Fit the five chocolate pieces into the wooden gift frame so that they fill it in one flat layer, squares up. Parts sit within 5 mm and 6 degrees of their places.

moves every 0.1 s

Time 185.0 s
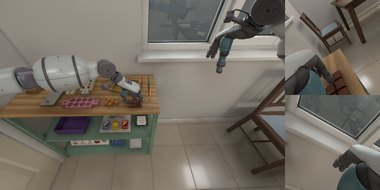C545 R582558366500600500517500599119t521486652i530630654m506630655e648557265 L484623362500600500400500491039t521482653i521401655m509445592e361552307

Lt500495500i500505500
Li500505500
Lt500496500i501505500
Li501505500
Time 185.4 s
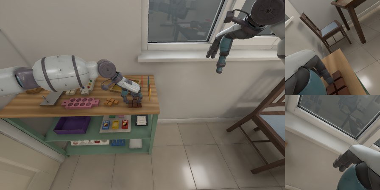C545 R582558366500600500517500599119t521486652i530630654m506630655e648557265 L484623362500600500400500491030t521477653i522408655m509445592e361552307

Lt500497500i501505500
Lt501500500i500501500
Lt500495499i500505499m500500499
Lt501490499i501509498m500501496
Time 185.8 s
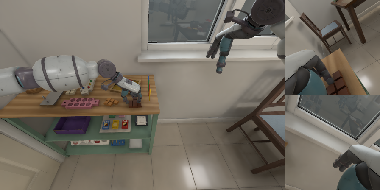C545 R582558366500600500517500599119t521486652i530630654m506630655e648557265 L484623362500600500400500491029t521476653i522410655m509445592e361552307

Lt500489499i501511498
L500495500t501488498i502511498m500500496
L500486500m500500496
L497475504m500500496e498488500
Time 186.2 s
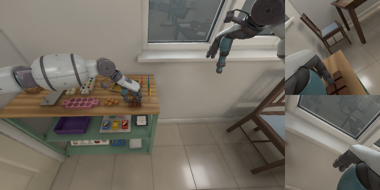C545 R582558366500600500517500599119t521486652i530630654m506630655e648557265 L484619361500600500400500491027t522475653i523410654m509446586e361551306

L492465510500501500500i501512498m500500496e499484501
L483466521500504500500
L474475532500508501500m500500496
L466488541499510501500
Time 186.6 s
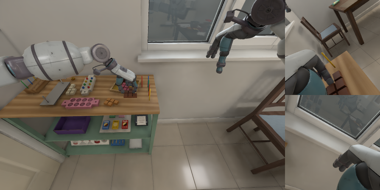C545 R582558366500600500517500599119t521486652i530630654m506630655e648557265 L476608371500600501400500498027t522475653i522410654m509446581e360546307

L465494545499512500500
L464500545499512500500m500499498e513502512
L464502545500512501500e516501514
L467504542500510501500e517502514
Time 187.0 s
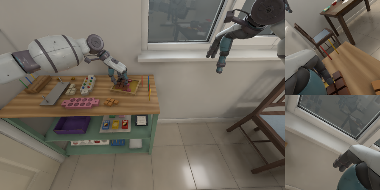C545 R582558366500600500517500599119t521486652i530630654m506630655e648557265 L461607389500600500401500515027t521475653i522411654m509445579e365547311

L471509537500509501500e518505514
L479515527500506501500e514506510
L487516516
L495513507
